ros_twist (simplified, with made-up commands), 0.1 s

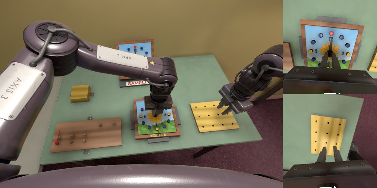R 408 -362 112, 0 0 -100, -95 -31 0, 23. L 417 -71 64, 0 0 -100, 8 -100 0, 12. Base. Head 0 56. Camera 126 -3 659, 56 0 -83, 0 -100 0

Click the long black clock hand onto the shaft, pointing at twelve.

right_twist: {linear: {x: 0.000, y: 0.000, z: 0.000}, angular: {x: 0.00, y: 0.00, z: 0.00}}
right_gripper: {position: 0.023}
left_twist: {linear: {x: 0.000, y: 0.000, z: 0.000}, angular: {x: 0.00, y: 0.00, z: 0.00}}
left_gripper: {position: 0.025}
cmd_vel: {linear: {x: 0.000, y: 0.000}, angular: {z: 0.00}}
head: {pan: 0.00, tilt: 0.00}
